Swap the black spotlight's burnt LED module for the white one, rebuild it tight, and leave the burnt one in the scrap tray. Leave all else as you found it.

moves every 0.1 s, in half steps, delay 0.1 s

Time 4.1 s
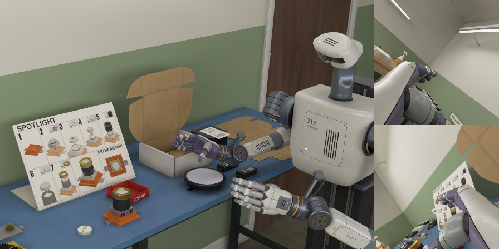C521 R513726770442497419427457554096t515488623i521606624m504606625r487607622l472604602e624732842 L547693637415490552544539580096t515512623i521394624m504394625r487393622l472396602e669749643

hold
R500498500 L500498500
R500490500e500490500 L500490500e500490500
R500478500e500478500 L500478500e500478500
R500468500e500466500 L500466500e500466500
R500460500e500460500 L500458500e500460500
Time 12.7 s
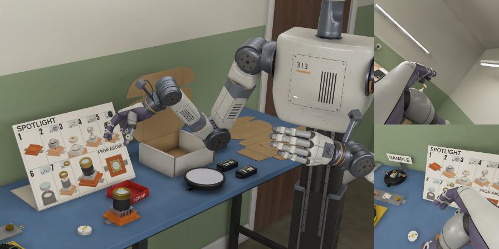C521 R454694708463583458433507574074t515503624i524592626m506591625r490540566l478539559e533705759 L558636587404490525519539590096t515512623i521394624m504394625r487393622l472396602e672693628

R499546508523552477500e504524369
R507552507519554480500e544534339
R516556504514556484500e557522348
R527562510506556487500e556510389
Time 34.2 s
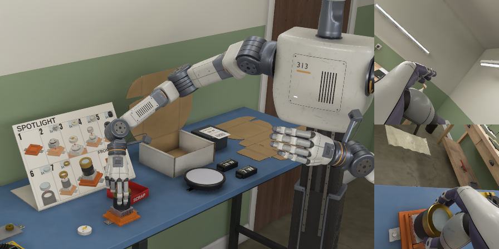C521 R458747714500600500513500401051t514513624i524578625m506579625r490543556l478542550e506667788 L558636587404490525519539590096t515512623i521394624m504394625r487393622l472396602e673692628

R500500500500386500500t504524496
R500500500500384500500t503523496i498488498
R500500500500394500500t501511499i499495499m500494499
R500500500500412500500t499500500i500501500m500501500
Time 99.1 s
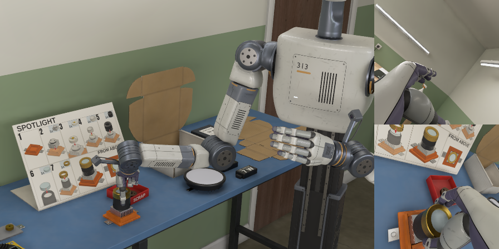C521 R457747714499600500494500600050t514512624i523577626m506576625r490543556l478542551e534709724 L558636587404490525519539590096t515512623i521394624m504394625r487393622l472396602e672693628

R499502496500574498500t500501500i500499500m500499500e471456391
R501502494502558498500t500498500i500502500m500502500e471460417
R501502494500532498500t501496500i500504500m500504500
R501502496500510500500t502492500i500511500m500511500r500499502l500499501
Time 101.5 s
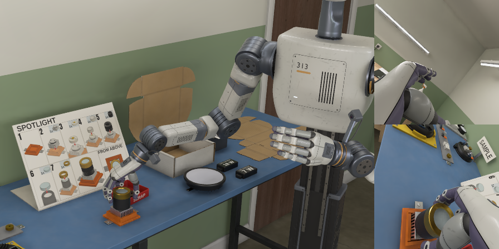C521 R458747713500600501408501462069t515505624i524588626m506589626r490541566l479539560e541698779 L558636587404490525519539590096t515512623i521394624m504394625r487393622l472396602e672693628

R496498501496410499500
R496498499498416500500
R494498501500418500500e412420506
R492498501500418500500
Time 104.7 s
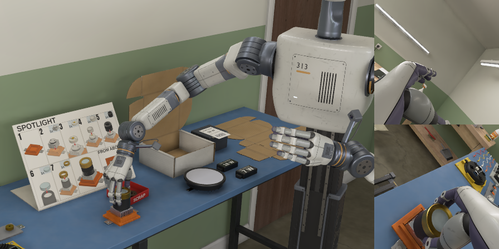C521 R457748713501600500456500410050t514513624i525578626m506577625r490541558l479541553e516671794 L558636587404490525519539590096t515512623i521394624m504394625r487393622l472396602e672693628

R502502502502582500500
R502502500502586500500t504523497r499501499
R502502500502594500500
R502502500502604500500
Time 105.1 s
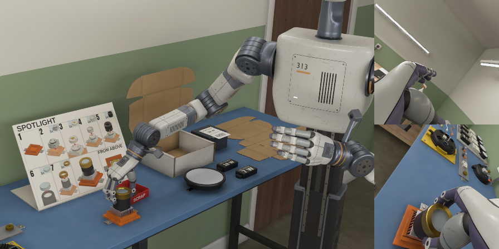C521 R457748714500600499415500447050t515512624i525578626m506577625r490542556l478542551e534690787 L558636587404490525519539590096t515512623i521394624m504394625r487393622l472396602e672693628

R502502498502612498500
R504502499502616498500e534568355
R505502497502618498500e504546365
R503502496502618498500e476526378
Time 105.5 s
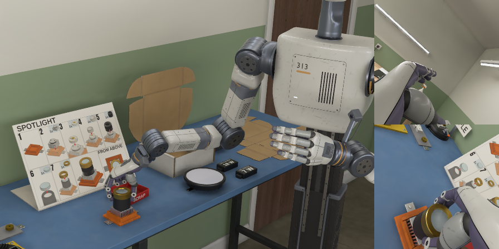C521 R457747714500600499402500519050t516512625i525578626m506577625r490543556l478542551e546708762 L558636587404490525519539590096t515512623i521394624m504394625r487393622l472396602e672693628

R503502494502618498500e455512389
R503502496502618498500
R501502496502614498500e452494380
R501502494502608498500t502525496i497487498
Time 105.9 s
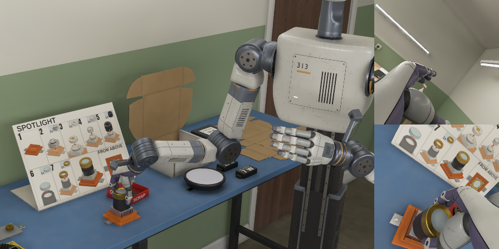C521 R457748714500600499446500584050t516511625i525577626m506576625r490543556l478542551e540711740 L558636587404490525519539590096t515512623i521394624m504394625r487393622l472396602e672693628

R501502494502600498500
R501502496500588498500t503524496i498488498m500489497e465470390
R501502496500578498500t502511499i500494499m500495499e473462385
R501502494500572498500t501500500i501500500m501500500e471456391
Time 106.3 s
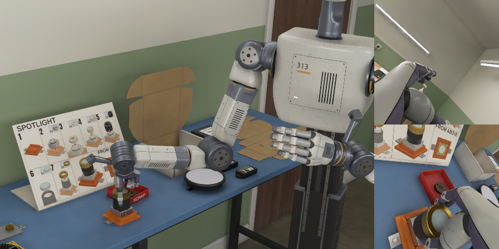C521 R457748714499600500512500599050t514511625i524577626m506576625r490543556l478542551e532707718 L558636587404490525519539590096t515512623i521394624m504394625r487393622l472396602e672693628

R501502494502554498500t501498500i500503500m500502500e474462426
Rt501496500i500505500m500504500
Rt501491500i499512500m500511500r500499502l500499502
Rt501494500m500512500r500499504l501498503
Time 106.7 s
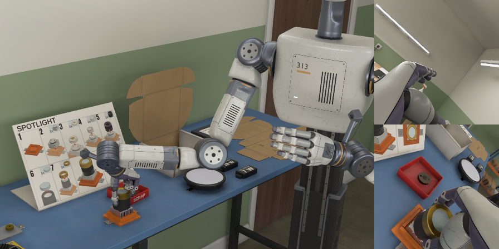C521 R457748714500600500547500588056t514509624i524580626m506579625r490543556l478542551e528701703 L558636587404490525519539590096t515512623i521394624m504394625r487393622l472396602e672693628

Rt500498500i499506500m500508500r501497505l501498505
Rm500502500r500499506l500499503
Rt500502500r500500504
R498500498r500501503l500500502
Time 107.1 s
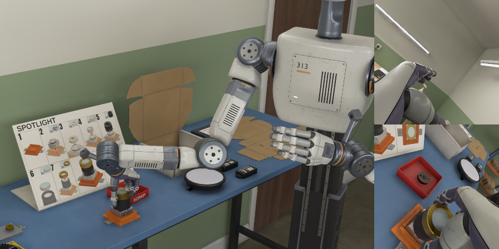C521 R458748714500600500547500588071t515504624i524589626m506590625r490540561l479539556e527701703 L558636587404490525519539590096t515512623i521394624m504394625r487393622l472396602e672693628

Rm500499500r500500502
Ri500499500r500500502
Rl500500502
Rr500500501
hold
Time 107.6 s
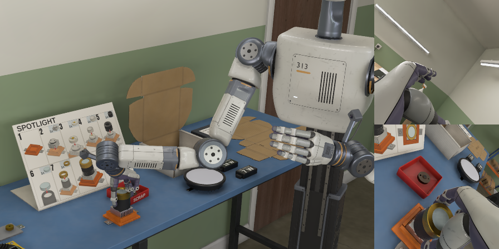C521 R457748714500600500547499588068t515505624i523588626m506588625r490541565l478539559e527701703 L558636587404490525519539590096t515512623i521394624m504394625r487393622l472396602e672693628

R500500500500494500500l501500501
R500500500498466500500
R502500500498436500500
R502498500500410500500
R502498500500394502500
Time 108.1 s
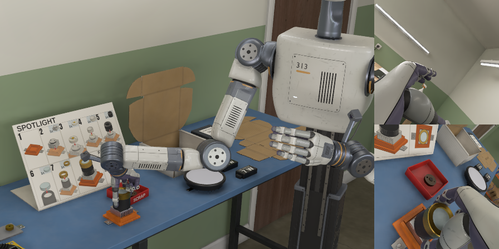C521 R457748714500600500534500594068t515505624i523588626m506588625r490541566l479539559e532704706 L558636587404490525519539590096t515512623i521394624m504394625r487393622l472396602e672693628

R502498502500386502500
R502500502500384500500e567534612
R498500502500384500500e537522657
R498500502498384500500e516504676
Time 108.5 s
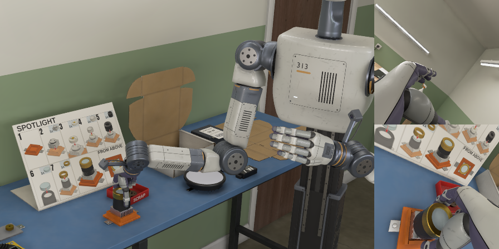C521 R458747714500600500453500588068t515505624i524588626m506588625r490541566l479539559e546712723 L558636587404490525519539590096t515512623i521394624m504394625r487393622l472396602e672693628

R498500502498384500500
R498500502498386500500e501468656
R498500500498386500500
R498498500498384500500
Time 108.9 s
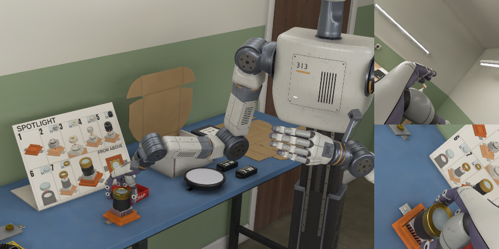C521 R458748714500600501404500527068t515505624i524588626m506588625r490541566l479539559e548710756 L558636587404490525519540590096t515512623i521394624m504394625r487393622l472396602e672693628

R496498501498386500500
R495498503496386499500e411388635
R495498503496398499500
R496498501496408499500
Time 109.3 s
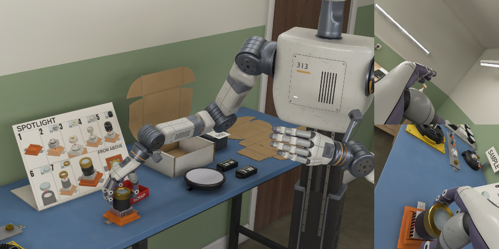C521 R458748713500600501413501450068t515505624i524588626m506588625r490541566l479539559e537694784 L558636587404490525519539590096t515512623i521394624m504394625r487393622l472396602e672693628

R494498499498416500500
R494498499498418500500e408410512
R492498501500420500500
R492496499498414500500
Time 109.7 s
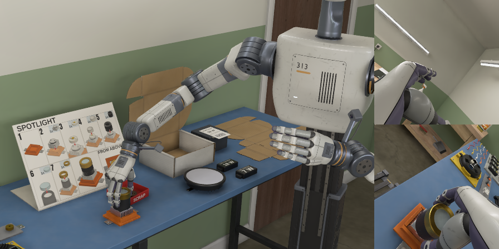C521 R458748714500600501459501409068t515505624i524588626m506588625r490541566l479539559e517672794 L558636587404490525519539590096t515512623i521394624m504394625r487393622l472396602e672693628

R494496497498404500500
R499496496498394500500
R500498498498388500500
R498498498498386500500t500505500i500497500m500495500
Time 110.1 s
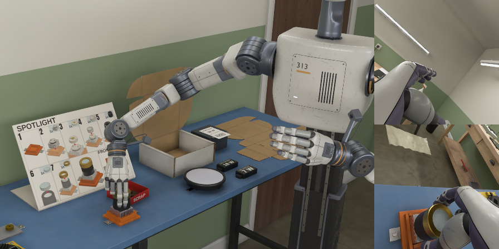C521 R458748714500600501522501402068t515505624i524588626m506588625r490541566l479539559e506670785 L558636587404490525519539590096t515512623i521394624m504394625r487393622l472396602e672693628

R498500498500384500500
R498500500500390500500i500497500m500495500
R498498500502402500500t500504500i500496500m500495500
R498498500502428500500t500499500m500495500
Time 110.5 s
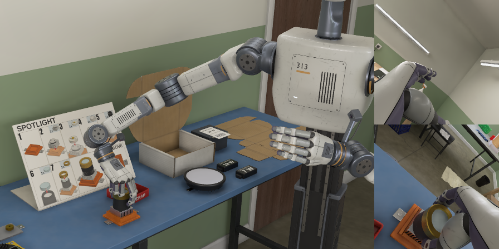C521 R458748713500600499584499447061t515509624i523585626m506584625r490541566l479539559e494671768 L558636587404490525519539590096t515512623i521394624m504394625r487393622l472396602e672693628

R500498500502462500500i500496500m500495500
Ri500496500m500495500
Ri500496500m500495500
Ri500495500m501500500
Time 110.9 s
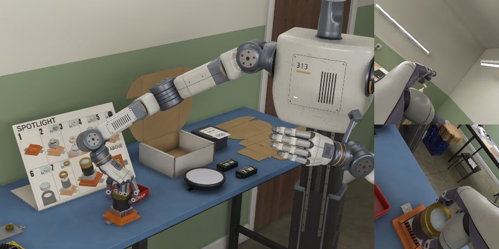C521 R457747713500600500597500477057t515508624i523581626m506579626r490541566l479539559e491672761 L558636587404490525519539590096t515512623i521394624m504394625r487393622l472396602e672693628

Ri500495500m500501500
Rt500504500i500498499m500497499
Rt501517499i499493499m500491498r500500498l500500499
R498502502500520500500t502531495i499486497m500484495r500500497l500500497
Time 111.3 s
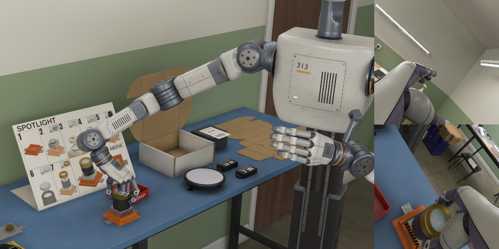C521 R458747713500600500597500477055t515508624i524579626m506578626r490541566l479539559e491672761 L558636587404490525519539590096t515512623i521394624m504394625r487393622l472396602e672693628

R498502502500550500500t503540490i498480496m500480493
R500502502500578500500i498479495r500500497
R500502502500598500500t505540489i497477495m499478493r500500497l501501498
R499502504500608500500l501501498
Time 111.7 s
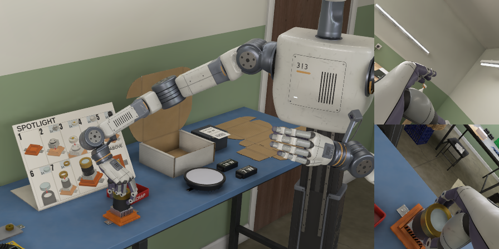C521 R457748713500600500587500450050t513513624i524578625m507576625r490540563l479539557e494671767 L558636586404490525519539590096t515512623i521394624m504394625r487393622l472396602e672693628

R499502504500610500500t506540489r500500497l501501498e556492589
R501502504500606500500t507540489l500500498
R501502504500600500500r500501497l500500498
R502502502498590500500
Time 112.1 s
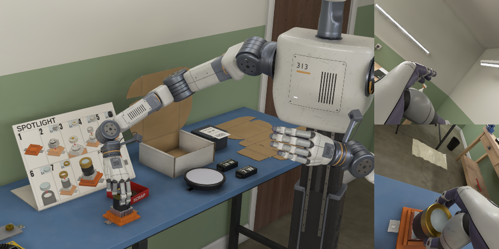C521 R457748713500600501531501405049t513512624i524577625m505576625r490540559l479540554e504670783 L558636587404490525519539590096t515512623i521394624m504394625r487393622l472396602e672693628

R502504502500582500500r500501498l500501498e534480545
R504504503500576500500
R506502503500572500500e533500527
R506502501498572500500r499501499l500501499e556540516
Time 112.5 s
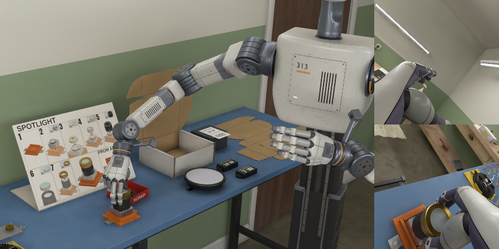C521 R457748713500600501474501403049t514512625i524577625m505576625r490541557l479541552e510667792 L558636587404490525519539590096t515512623i521394624m504394625r487393622l472396602e672693628

R504502501498574500500
R504502501500576500500
R504502501500578500500
R504502499500582500500
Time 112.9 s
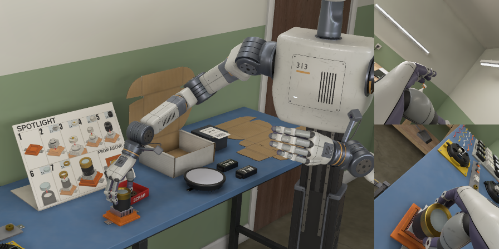C521 R457748714500600500436500423049t514512625i523577625m505576625r490542556l478542551e524678793 L558636587404490525519539590096t515512623i521394624m504394625r487393622l472396602e672693628

R504504499500588500500
R504504499500598500500
R505504497500606500500
R505504497502610500500
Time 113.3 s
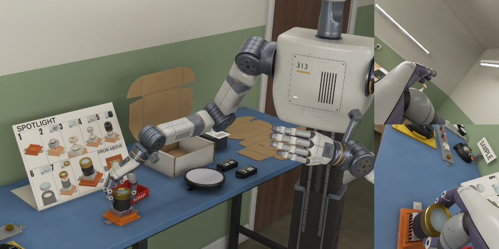C521 R457748714500600499402500478049t514512625i523578625m505576625r490542556l478542551e540699778 L558636587404490525519539590096t515512623i521394624m504394625r487393622l472396602e672693628

R505504495502610498500e517554361
R503504492500604498500e493532378
R503504492500594500500e472514407
R503504494500580500500e465504429
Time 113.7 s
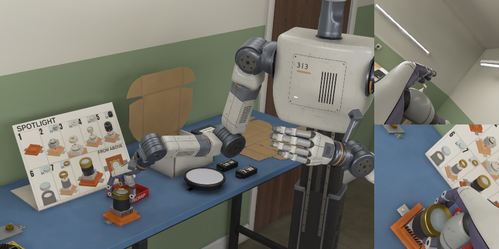C521 R457748714500600500413500550049t514512625i523578625m505576625r490542556l478542551e545710752 L558636587404490525519539590096t515512623i521394624m504394625r487393622l472396602e672693628

R501504494502568500500
R501504494500556498500
R501504494500544498500
R499504494500536500500
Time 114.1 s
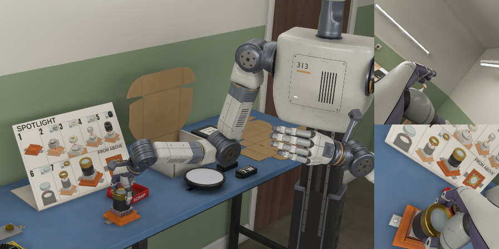C521 R458748714500600500447500585049t514512625i523578625m505576625r490542556l478542551e540711739 L558636587404490525519539590096t515512623i521394624m504394625r487393622l472396602e672693628

R499504494500530500500
R501504494500526500500
R501504496500522498500
R501504496500520498500
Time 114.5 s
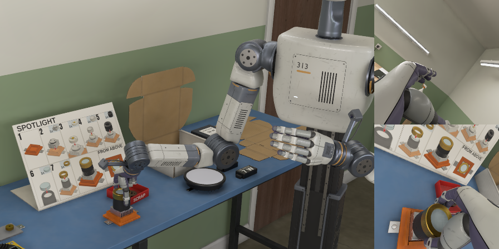C521 R458748714500600500466500594049t512513624i524577625m505576625r490542556l478542551e538711732 L558636587404490525519539590096t515512623i521394624m504394625r487393622l472396602e672693628

R501504494500520500500
R501502494500520500500t510540489r500501499
R501504496500520500500
R501504496498518500500
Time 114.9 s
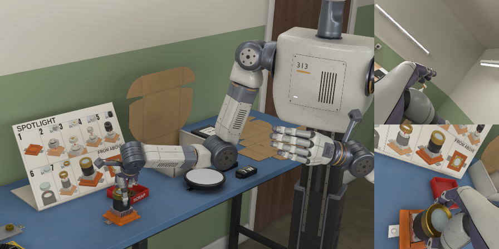C521 R458748714500600500478499598049t511513624i524577625m506576625r490542556l478542551e537710728 L558636587404490525519539590096t515512623i521394624m504394625r487393622l472396602e672693628

R501504496498514500500t512540489
R501504494500510500500
R501504494500508498500
R499504494500508498500
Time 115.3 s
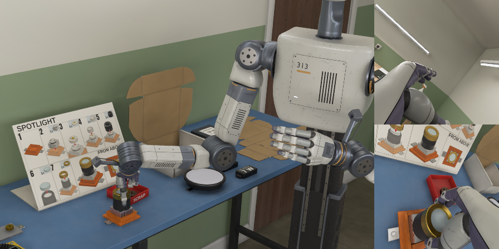C521 R458748714499600500487500599049t511513624i524577625m506576625r490543556l478542551e536710725 L558636587404490525519540590096t515512623i521394624m504394625r487393622l472396602e672693628

R499504494498508500500t513540488
R499504494498510500500
R499504494500510500500
R499504494500508500500
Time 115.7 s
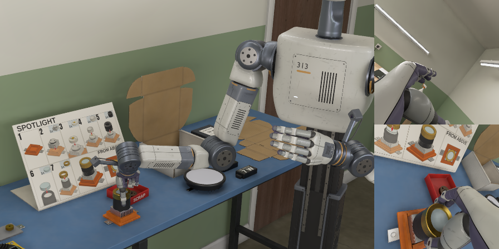C521 R458748714500600500491500600049t512513624i525578625m506576625r490543556l478542551e535709724 L558636587404490525519540590096t515512623i521394624m504394625r487393622l472396602e672693628

R499502494500508500500
R499502494498510500500
R499504494498510500500t514540488i496476494
R499504494498510500500
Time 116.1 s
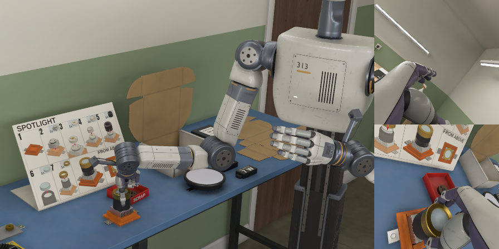C521 R458748714500600501495499600049t512513624i525578625m506576625r490543556l478542551e534709723 L558636587404490525519540590096t515512623i521394624m504394625r487393622l472396602e672693628

R499502494500508500500
R499504494500508500500
R497504494500510500500
R497502495498510500500
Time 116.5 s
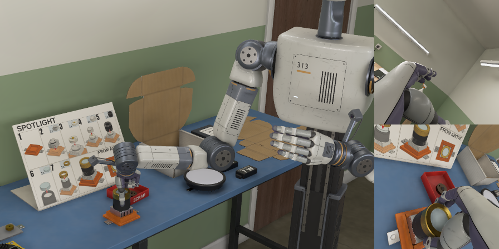C521 R458748714500600501498499600049t514513624i524578625m505576625r490543556l478542551e534709722 L558636587404490525519540590096t515512623i521394624m504394625r487393622l472396602e672693628

R497502495498510500500
R497504494500512500500
R499504494500518500500
R498500500500498500500
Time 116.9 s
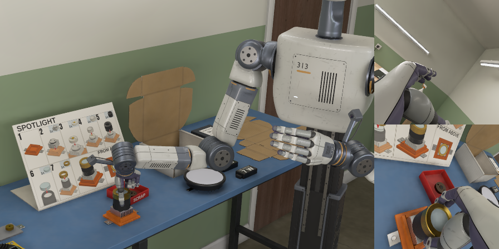C521 R458748714500600501504499600049t513513624i524578625m506576625r490543556l478542551e533708720 L558636587404490525519540590096t515512623i521394624m504394625r487393622l472396602e672693628

hold
hold
R498502498
hold
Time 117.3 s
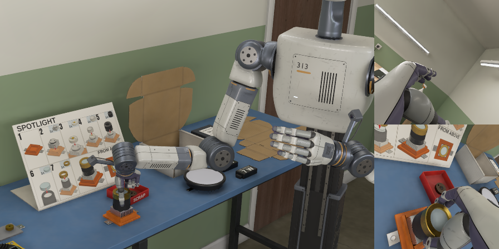C521 R458748714500600501501499600049t514513624i524578625m505576625r490543556l478542551e534708721 L558636587404490525519539590096t515512623i521394624m504394625r487393622l472396602e672693628

hold
R498502498500508500500t514541488m500479493
R498502498500512500500
R498502498500514500500
R498502498500514500500
